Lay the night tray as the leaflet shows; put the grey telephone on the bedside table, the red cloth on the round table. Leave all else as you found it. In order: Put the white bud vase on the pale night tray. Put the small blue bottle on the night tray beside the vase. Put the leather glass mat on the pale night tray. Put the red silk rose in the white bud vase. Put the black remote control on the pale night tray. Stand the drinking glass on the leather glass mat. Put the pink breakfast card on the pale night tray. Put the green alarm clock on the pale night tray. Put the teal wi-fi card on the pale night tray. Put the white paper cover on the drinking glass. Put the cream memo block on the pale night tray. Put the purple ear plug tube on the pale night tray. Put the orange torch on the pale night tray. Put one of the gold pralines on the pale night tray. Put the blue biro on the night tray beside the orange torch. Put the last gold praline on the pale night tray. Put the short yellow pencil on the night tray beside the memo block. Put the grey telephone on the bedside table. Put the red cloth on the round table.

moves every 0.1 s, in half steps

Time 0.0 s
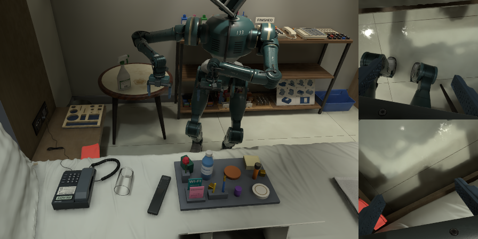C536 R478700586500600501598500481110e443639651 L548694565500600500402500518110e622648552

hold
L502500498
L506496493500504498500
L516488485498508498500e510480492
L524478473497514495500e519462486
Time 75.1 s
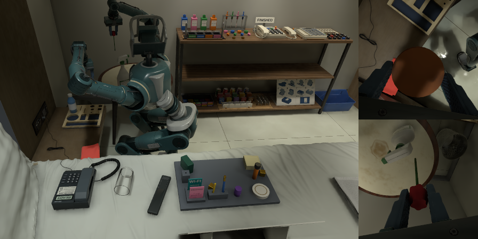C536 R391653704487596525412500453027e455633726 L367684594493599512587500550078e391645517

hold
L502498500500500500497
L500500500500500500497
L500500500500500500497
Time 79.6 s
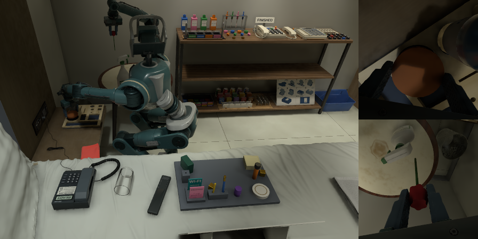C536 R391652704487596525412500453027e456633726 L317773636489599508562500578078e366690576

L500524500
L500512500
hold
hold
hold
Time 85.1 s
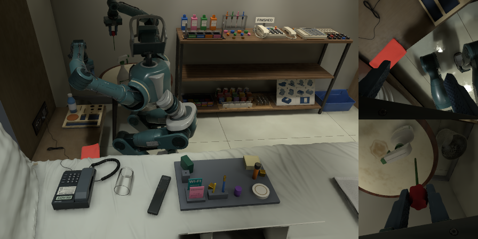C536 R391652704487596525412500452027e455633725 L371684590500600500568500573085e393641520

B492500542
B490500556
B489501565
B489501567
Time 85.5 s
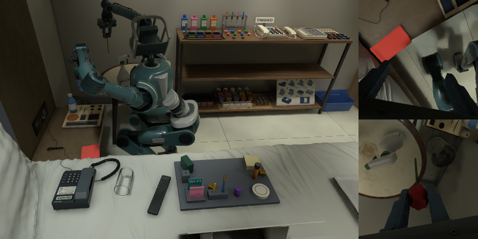C536 R383652692484596523419500441027e441633721 L377684577500600500558500582085e412641508

B489500563
B491500553
B493500539
B497500522
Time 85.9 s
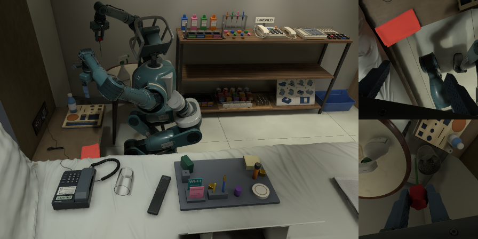C536 R374652674480596519431500427027e428633715 L390684560500600500542500591085e433641500

B498499511
B498499516
B495497533
B493495550
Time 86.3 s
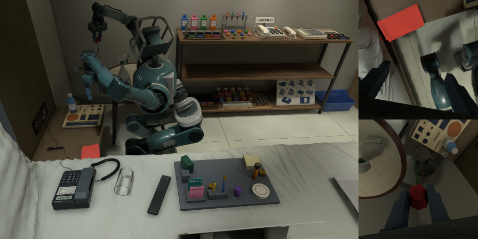C536 R371652668479596518436500423027e423633712 L394684556500600500536500593085e441641498

B491494561
B490494566
B490494566
B491494560
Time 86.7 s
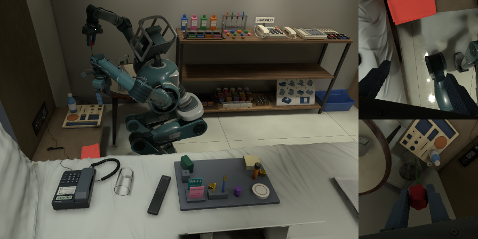C536 R367652653476596514449500414027e408633704 L407684546500600500520500598085e466641497

B493496548
B496497533
B498499515
hold
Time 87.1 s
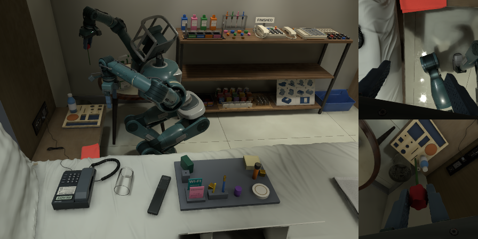C536 R364652640474596511461500408027e401633697 L419684539500600500508500600085e480641498

hold
hold
hold
hold
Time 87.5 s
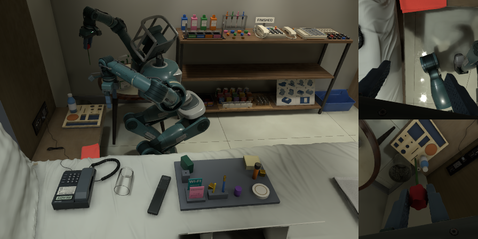C536 R364652641474596511461500408027e401633698 L419684539500600500508500600085e480641498

R491510504500506500500
R481524510500514500500
R465542519500526500500
R454556525500536500500
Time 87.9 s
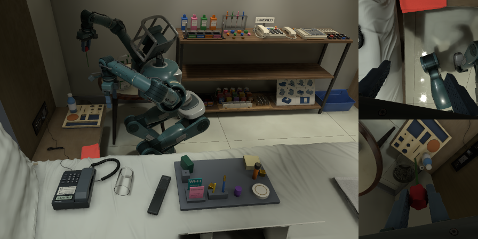C536 R359659643476596515448500414027e400635699 L419684540500600500508500600085e480641498

R444568531500544500500
R439574534500548500500
R437576533498550500500e481522502
R437576533498548500500
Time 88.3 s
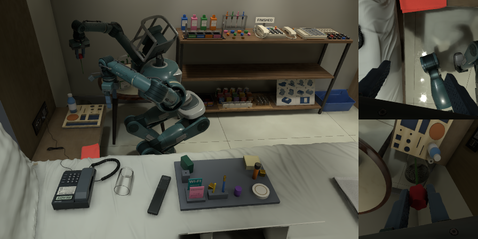C536 R346675650483596522422500438027e395641700 L419684540500600500508500600085e480641498

R437576533500548502500
R437578533500548502500
R438576531500550500500
R438576531500550500500
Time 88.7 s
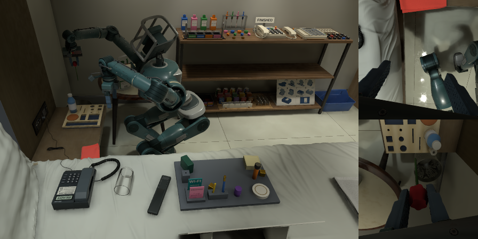C536 R335689656491596526406500466027e389647698 L419684540500600500508500600085e480641498

R438576531500548500500e470526477
R440576532500548502500e468532477
R440576530500548502500e463544473
R440578530500548502500e462546467
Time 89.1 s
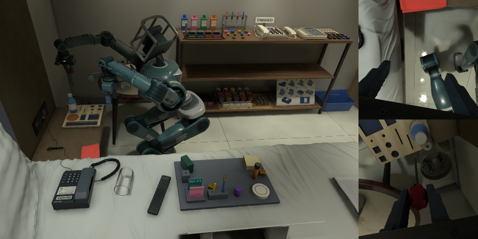C536 R322706663501596528400500502027e382654692 L419684540500600500508500600085e480641498

R445580527500546500500e463552463
R452582522500542502500e463558465
R466582517498534502500
R477574509500524502500
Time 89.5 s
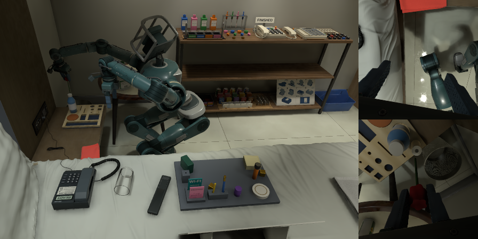C536 R311725669510596526406500535027e375666685 L419684540500600500508500600085e480641498

R489558504500514500500
R496540499
R500518500
hold
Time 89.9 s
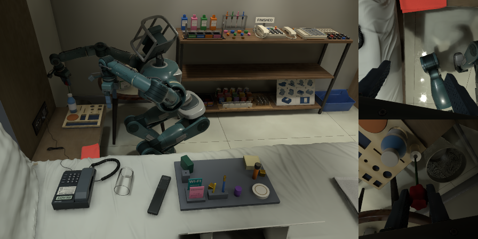C536 R310733669511596526408500539027e373671683 L419684539500600500508500600085e480641498

R500500500
hold
R500502500
R501506504503500497500
R504514511507500495500
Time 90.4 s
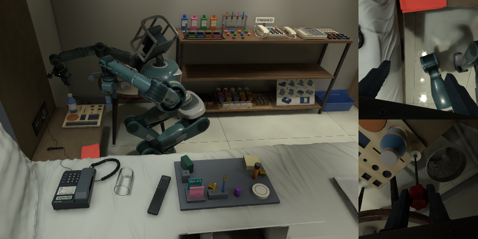C536 R310734669512596527408501539027e373671683 L419684540500600500508500600085e480641498

R504518509507500495500
R503516507505500495500
hold
hold
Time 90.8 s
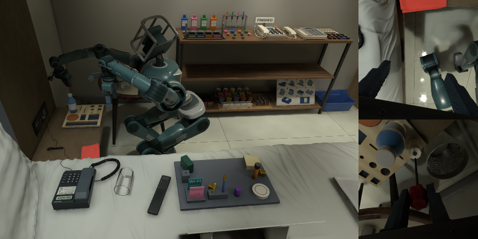C536 R311736671515594530408502539027e372673681 L419684540500600500508500600085e480641498

R500500500
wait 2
R502500500
R502504500
R500514500
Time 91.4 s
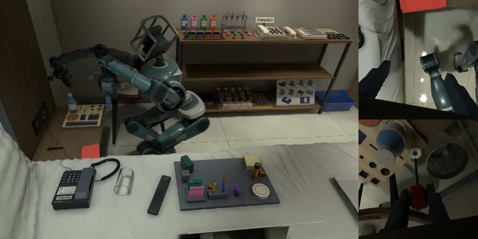C536 R311737671515594530408502539027e372673682 L419684540500600500508500600085e480641498

R500526500
R500536500
R502546500
R500552502
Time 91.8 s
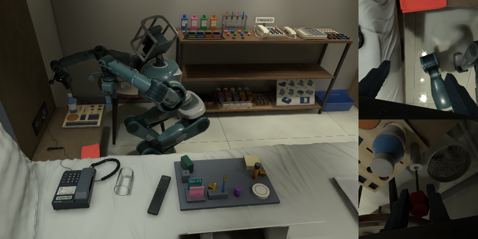C536 R311745671515594530408502539027e372676681 L419684539500600500508500600085e480641498

R500548502
R500534498
R500524498
R500518500
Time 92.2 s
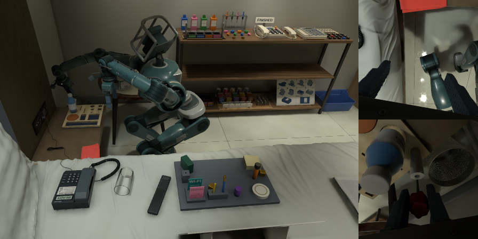C536 R311752671515594530408502539027e371680681 L419684539500600500508500600085e480641498

R498512502
R495506503497500495500
R493502505493500492500
R495500505
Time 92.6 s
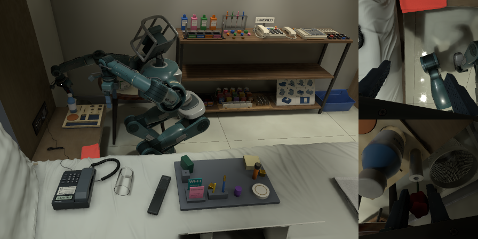C536 R310753672518595527408506539027e370683678 L419684539500600500508500600085e480641498

hold
R500500500
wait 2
R500496500
R500492500
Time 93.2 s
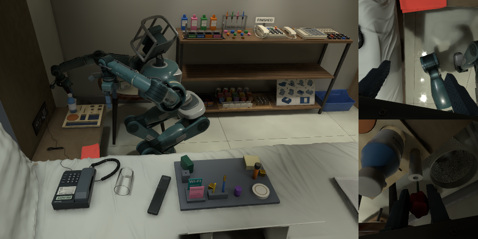C536 R310752672518595527408506539027e370683678 L419684540500600500508500600085e480641498

R500486500
R500482500
R500478500
R500478500
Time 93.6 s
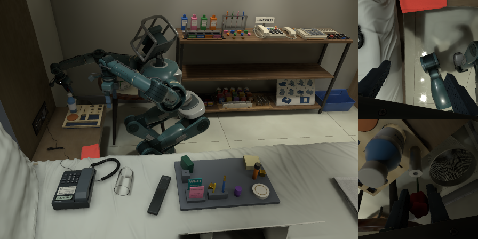C536 R310748672518595527408506539027e370681679 L419684540500600500508500600085e480641498

R500478500
R502480500
R502478500
R500478500
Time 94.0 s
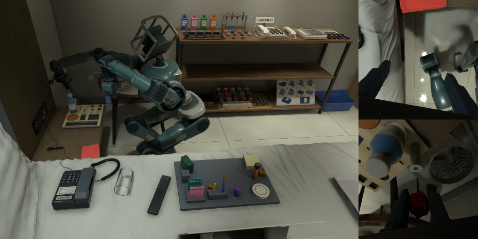C536 R310744672518595527408506539027e371679680 L419684540500600500508500600085e480641498

R500480500
R500482500
R500484500
R500488500
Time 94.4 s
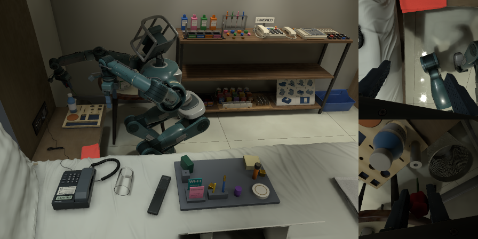C536 R310740672518595527408506539027e371677680 L419684539500600500508500600085e480641498

hold
hold
hold
R498500498495500503500
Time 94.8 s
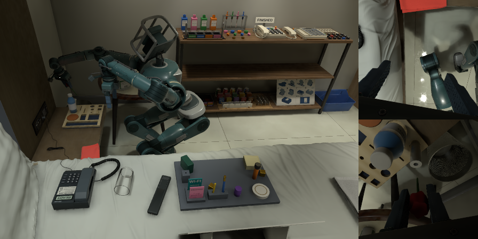C536 R310740672518595527408506539027e371677680 L419684539500600500508500600085e480641498

R497500493492500507500
R496500489487500512500
R497498487484500515500
R497498487485500513500
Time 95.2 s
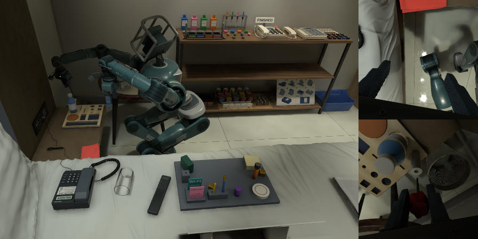C536 R310739669509598518408502538027e373675686 L419684540500600500508500600085e480641498

R498498489490500510500
hold
R500498500498500502500
hold
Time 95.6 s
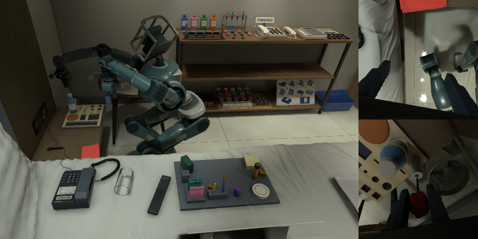C536 R309739668506599514408500538027e374675690 L419684539500600500508500600085e480641498

hold
hold
R498502498495500503500
R498504498490500506500
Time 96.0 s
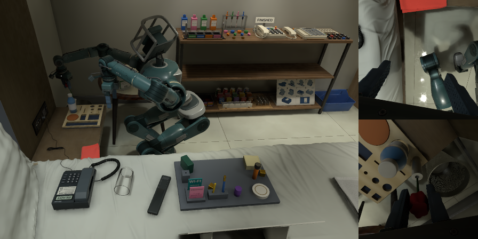C536 R309740668505599512408500538027e375675691 L419684539500600500508500600085e480641498

R498514498
R500526500
R500538498e497508495
R500542500
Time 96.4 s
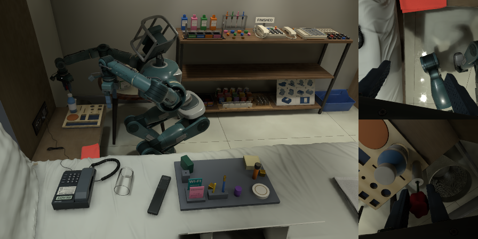C536 R309746668504599510408500538027e375677692 L419684540500600500508500600085e480641498

R500544500
R502548502
R502546502500500500496
R500532500500500500509
